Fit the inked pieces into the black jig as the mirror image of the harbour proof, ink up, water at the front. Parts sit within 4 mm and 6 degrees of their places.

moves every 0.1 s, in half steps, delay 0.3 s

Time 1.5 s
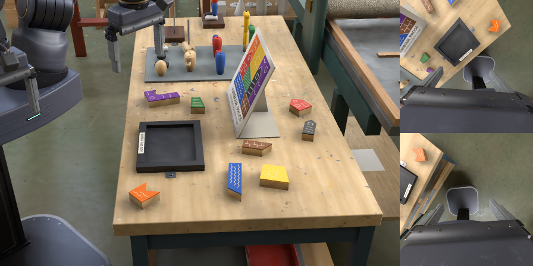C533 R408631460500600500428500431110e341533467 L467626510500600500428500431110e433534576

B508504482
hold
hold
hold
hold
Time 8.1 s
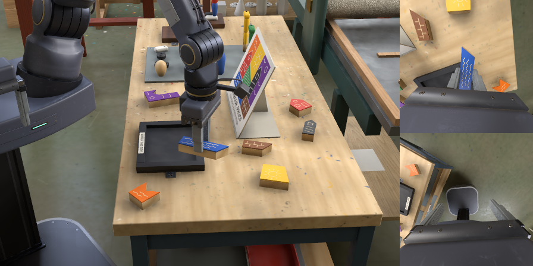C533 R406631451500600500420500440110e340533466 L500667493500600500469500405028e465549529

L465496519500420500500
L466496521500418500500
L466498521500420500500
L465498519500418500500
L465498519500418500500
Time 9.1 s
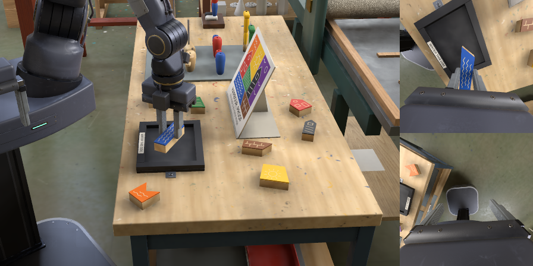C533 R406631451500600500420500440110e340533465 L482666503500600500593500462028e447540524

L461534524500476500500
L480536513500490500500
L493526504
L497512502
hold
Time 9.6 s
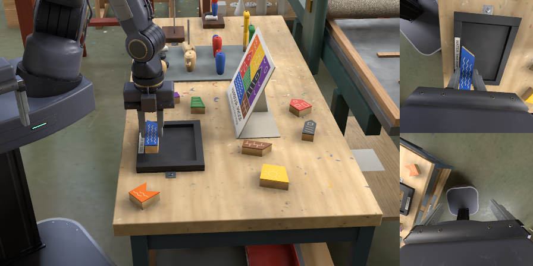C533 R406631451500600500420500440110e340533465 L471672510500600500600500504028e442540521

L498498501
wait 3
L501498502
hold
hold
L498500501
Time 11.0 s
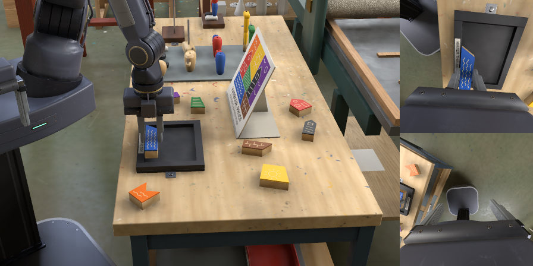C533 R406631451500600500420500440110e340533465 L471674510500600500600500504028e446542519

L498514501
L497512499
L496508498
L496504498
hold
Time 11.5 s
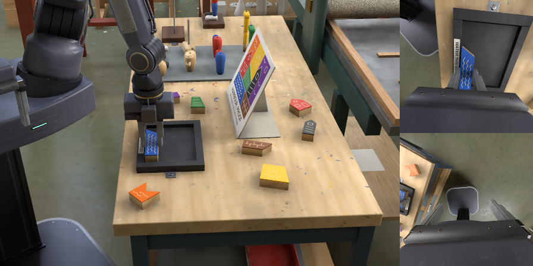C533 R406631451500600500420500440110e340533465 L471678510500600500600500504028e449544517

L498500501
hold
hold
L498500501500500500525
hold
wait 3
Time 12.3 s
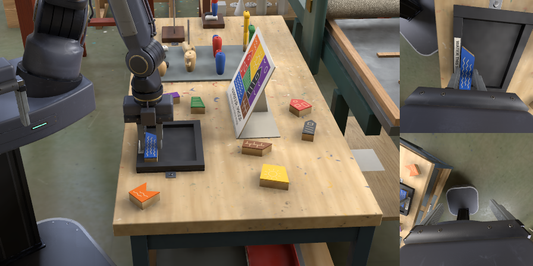C533 R406631451500600500420500440110e340533465 L471679509500600500600500505028e450545516

hold
L499488503
L499468503
L517452501497508499500
L548444498496520500500
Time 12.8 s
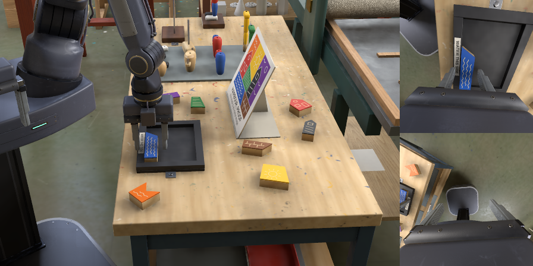C533 R406631451500600500420500440110e340533465 L471679509500600500600500505053e450546516

L574452498494538501500
L583466498489558502500
L585476497488574503500
L581482497488578503500
L573486497489578505500
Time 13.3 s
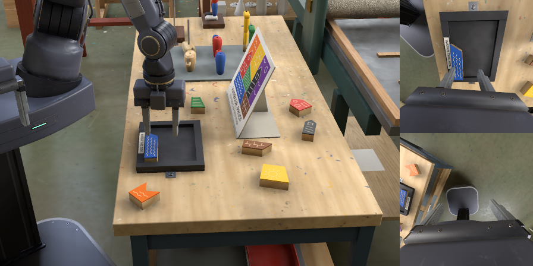C533 R406631451500600500420500440110e340533465 L479668509499600497599500490053e447540525

L571486496489578509500
L572486498490580511500
L571488501490578511500
L570490503493578511500
L570490503496576512500
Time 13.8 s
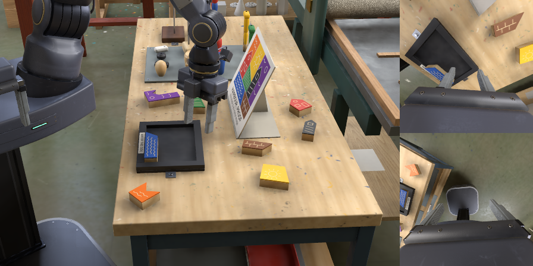C533 R406631451500600500420500440110e340533466 L501664508489599490570500429053e463545536

L575492507497576511500
L584496509499572510500
L586508513499560510500
L575524515500536507500
L552532512499518503500
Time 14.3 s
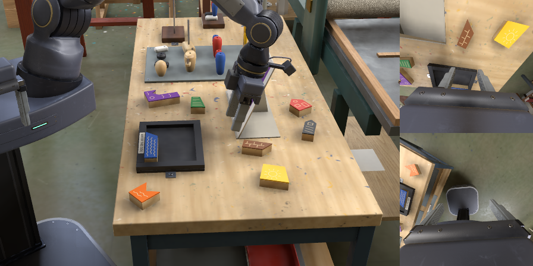C533 R406631451500600500420500440110e340533466 L521661508473596499506500400053e478559535

L526532507500506500500
L506522501
L498510501
hold
hold
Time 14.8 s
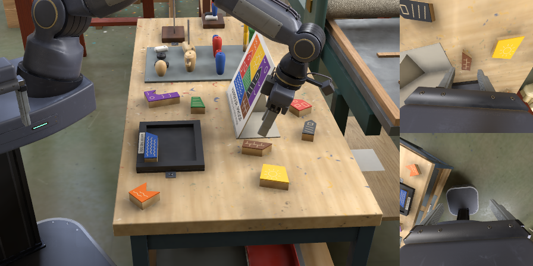C533 R406631451500600500420500440110e339533466 L537667511468594508475499403053e490577532

L497498499
hold
hold
L496498498
hold
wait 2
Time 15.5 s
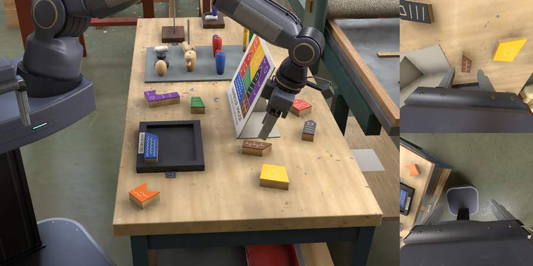C533 R406631451500600500420500440110e340533466 L537669511468595508475499403053e490578532

L490514504
L484532505
L482542504
L482538502
L485530502
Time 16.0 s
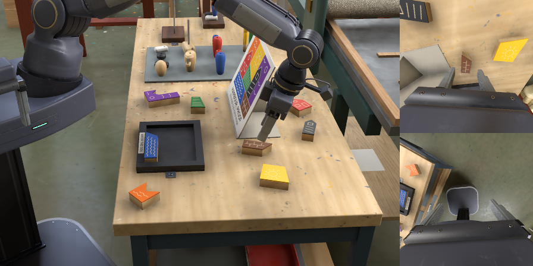C533 R406631451500600500420500440110e340533466 L536671511469595508475500403053e490578531

L489524502
L492516503
L494510501
hold
hold
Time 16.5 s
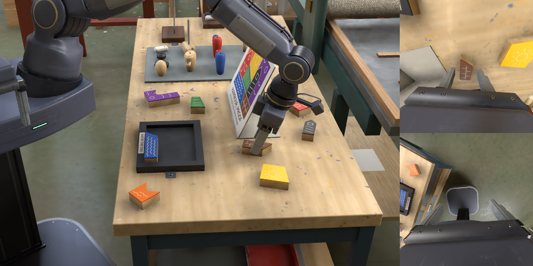C533 R406631451500600500420500440110e340533466 L533680512468595508475500403053e491580531

hold
hold
hold
L498496501
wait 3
L498498501500500500467
hold
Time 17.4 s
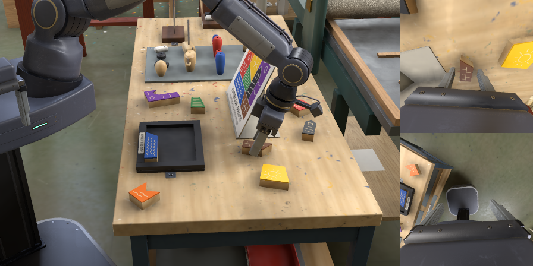C533 R406631451500600500420500440110e340533466 L533681512469595508475499403053e491581531

hold
hold
hold
hold
L497488499
L497472495500500500490
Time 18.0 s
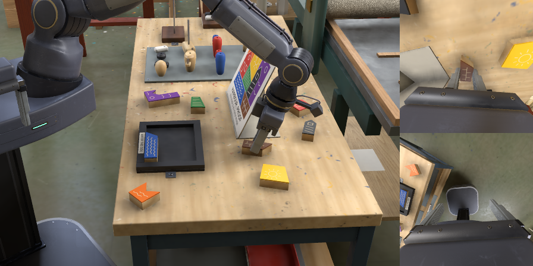C533 R406631451500600500420500440110e340533466 L533681512468595508475499403028e491581531

L493460474502502499500
L486460440502506499500
L472466409500518500500
L454472392500536500500
L429478408500550500500
L400482442500560500500
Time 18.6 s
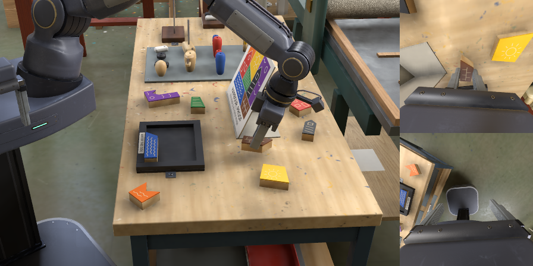C533 R406631451500600500420500440110e340533466 L532675506469595509473500404028e489578528

L384484492500564500500
L384484541500566500500
L394486575498566501500
L401488595501568502500
L408488602501566502500
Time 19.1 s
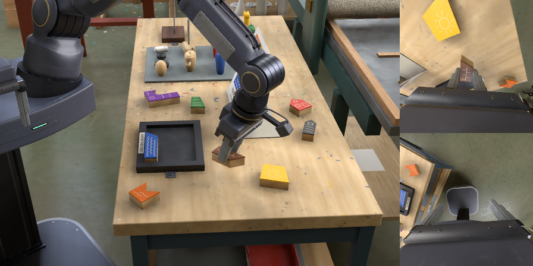C533 R406631451500600500420500440110e339533466 L511670488476595522433500426028e478568518

L413488606501562502500
L416488604500552500500
L424490594502536499500
L434498579503522501500
L445508555
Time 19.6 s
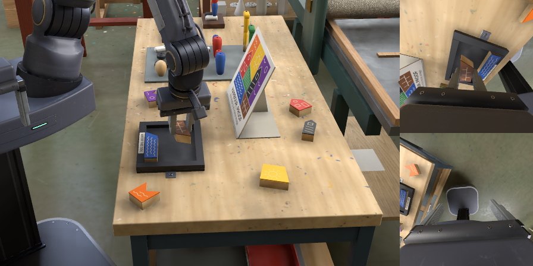C533 R406631451500600500420500440110e340533466 L486667512493595531403500477028e465547532

L461518531501502502500
L481526512
L493524504
hold
hold
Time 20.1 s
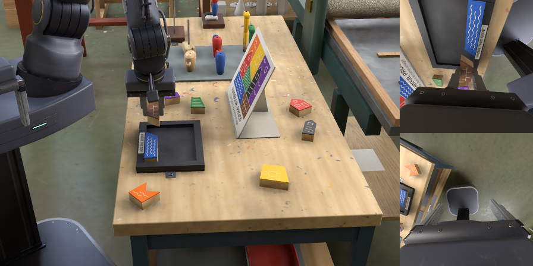C533 R406631451500600500420500440110e340534465 L471668529499595532400500496028e458541540

hold
L500504500
L500510500
L500512500
L499512498
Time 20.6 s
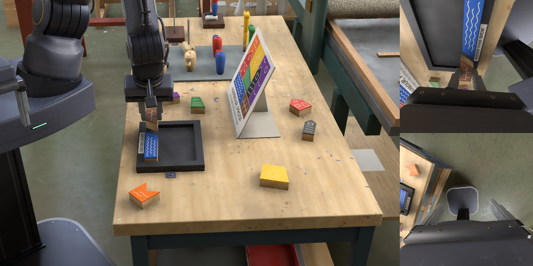C533 R406631451500600500420500440110e340533465 L470671529498595532400500496028e460542537

L499514498
L499514498
L497514499
L497514499
L497516502
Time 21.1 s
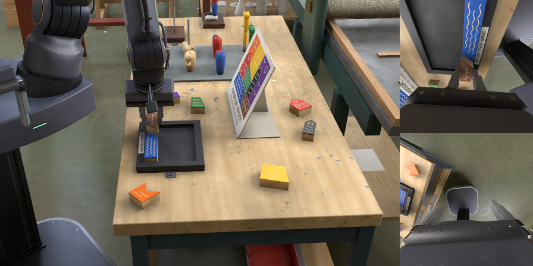C533 R406631451500600500420500440110e340533465 L470674529498595532400500495028e462545534

L495516503
L495510503
hold
hold
hold
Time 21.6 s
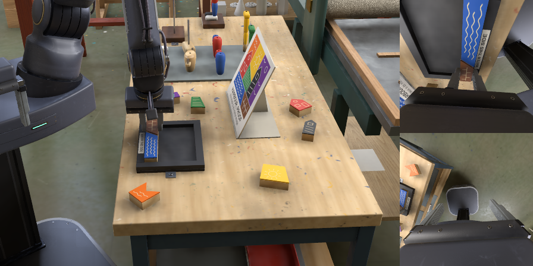C533 R406631451500600500420500440110e340533465 L470678529498595532400500495028e464548530

hold
hold
L499500503
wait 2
L500500500
hold
L498500501500498500540
L498500501499498498540
L498500501499500498540
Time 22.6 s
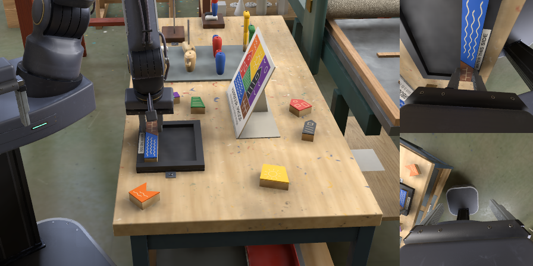C533 R406631451500600500420500440110e340533465 L470679529498595533400500495028e464548529

L498498501500502500531
L498498501
hold
L498496501
L499480503
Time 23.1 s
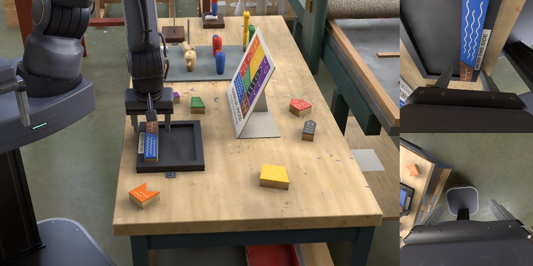C533 R406631451500600500420500440110e340533465 L470679529498595532400500495068e464548529

L505460504
L530442514
L559430527497498499500
L583424535496494500500
L594424538496490500500
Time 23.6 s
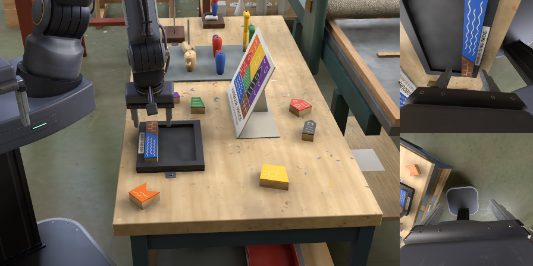C533 R406631451500600500420500440110e340533465 L471674530498595532400500496068e462545533

L600424537494482499500
L599424535492476498500
L601424534491472496500
L600426532491470496500
L603426530491470496500
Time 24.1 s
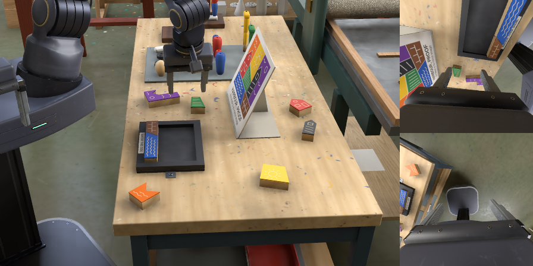C533 R406631451500600500420500440110e340534465 L495654538495596527401500485068e457539553

L603428530490470495500
L609430531489470493500
L611438530489474493500
L616450531489480493500
L622468533491486494500
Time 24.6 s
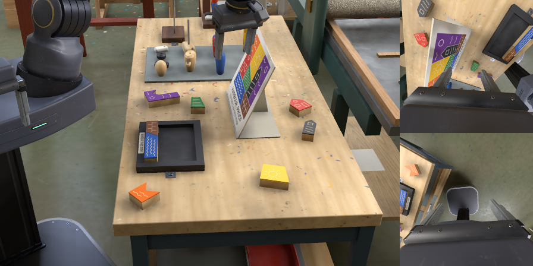C533 R406631451500600500420500440110e340533465 L523634546492598516409500459068e460540558

L617506533491494494500
L611544535490498492500
L585582530493500493500
L560606521493500493500
L538620516
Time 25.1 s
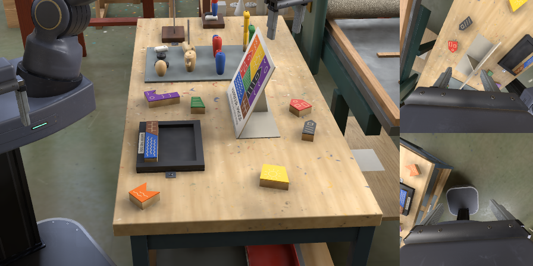C533 R406631451500600500420500440110e340533465 L554628555495600505415499447068e477554555

L522616512497500495500
L511604507
L505584504498500497500
L501560502
L498536501
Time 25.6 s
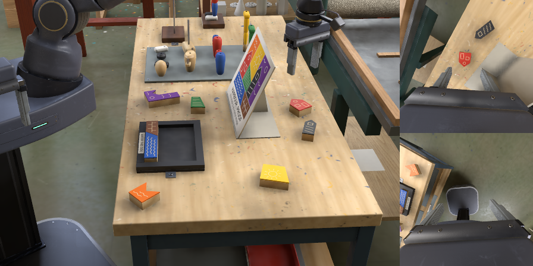C533 R406631451500600500420500440110e339533466 L567656560499600500415499447068e491574557

L497516499
hold
hold
hold
hold
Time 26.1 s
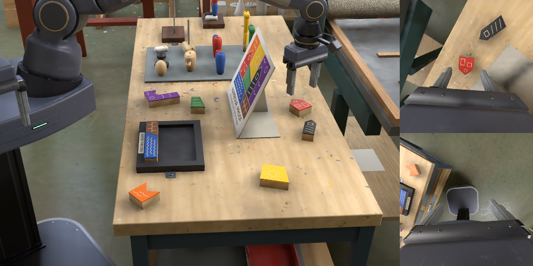C533 R406631451500600500420500440110e339533465 L568669560500600500415500447068e495580557

hold
hold
L496496500
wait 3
L498516501
L499536503
L499548503
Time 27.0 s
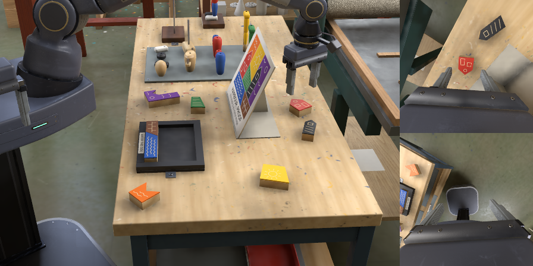C533 R406631451500600500420500440110e340533466 L567668560500600500415500447068e494580557

L498546501
L497538499
L497526499
hold
L498502501
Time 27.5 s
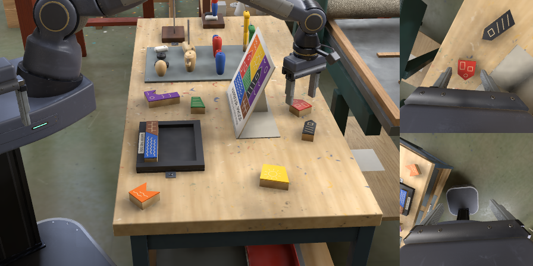C533 R406631451500600500420500440110e340533466 L568677560500600500415500447068e497585557

hold
hold
L497496499500500500467
hold
hold
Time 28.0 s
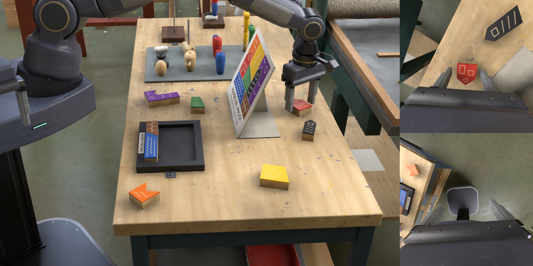C533 R406631451500600500420500440110e340533465 L568681560500600500415500447068e497588557

hold
hold
hold
L496494500
L497478499
L501456490500502500500
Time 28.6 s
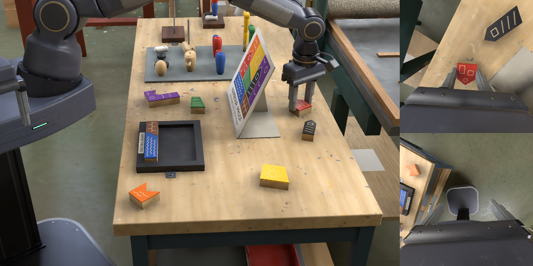C533 R406631451500600500420500440110e340533465 L568681560500600500415500447044e497588557

L505434459500506500500
L507422425500514500500
L505420398500530500500
L499424388500546500500
L483432386500560500500
